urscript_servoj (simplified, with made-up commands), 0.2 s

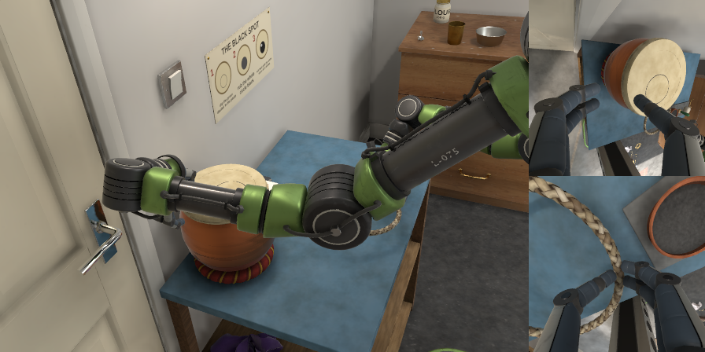R joints 23 -13 100 45 -84 92, 397 -261 802, 5 7 -100, -48 -88 -8, 5, tips 0 -9 143, 12 13 146, -12 14 146. L joints 14 41 59 66 -104 85, 710 219 1039, 14 -41 -90, -7 -91 40, 45, tips 0 32 145, 12 -30 146, -12 -31 146. Torso joints 704. Base. Camera 166 861 1684, 39 -72 -58, -90 -42 -8
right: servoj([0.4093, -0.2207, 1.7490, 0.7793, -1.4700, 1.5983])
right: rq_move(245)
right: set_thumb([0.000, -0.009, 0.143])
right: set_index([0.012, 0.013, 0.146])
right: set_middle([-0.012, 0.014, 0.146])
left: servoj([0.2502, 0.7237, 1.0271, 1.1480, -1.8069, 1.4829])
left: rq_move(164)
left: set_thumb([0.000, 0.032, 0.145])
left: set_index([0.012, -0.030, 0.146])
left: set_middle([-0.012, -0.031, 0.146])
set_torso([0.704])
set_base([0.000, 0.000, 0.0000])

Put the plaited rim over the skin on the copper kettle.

right: servoj([0.3764, -0.1582, 1.8633, 0.8478, -1.6575, 1.6237])
right: rq_move(255)
right: set_thumb([0.000, 0.028, 0.113])
right: set_index([0.012, -0.023, 0.124])
right: set_middle([-0.012, -0.022, 0.124])
left: servoj([0.2499, 0.7250, 1.0234, 1.1473, -1.8058, 1.4811])
left: set_index([0.012, -0.031, 0.146])
left: set_middle([-0.012, -0.030, 0.147])
set_base([0.000, 0.000, 0.0002])
